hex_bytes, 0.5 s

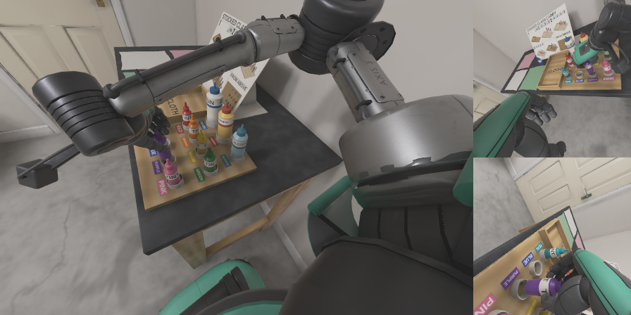R -152 287 270, 30 90 32, -63 -7 77, 24, tips 14 27 124, 21 66 126, 4 66 125, -13 60 122, -28 63 109. L -399 134 117, 0 100 1, -36 1 -93, 42, tips 15 -18 125, 22 -75 126, 4 -75 125, -12 -75 122, -28 -78 109. Base. Head -35 40. Camera 394, 9 76 64, 99 -12 0

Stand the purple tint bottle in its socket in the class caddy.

82A7FB8AC82E84C7EEE68800800800800800800800800800800800800800800800800800800800800800903800800800800800800800800800800800800800800800800800800800800
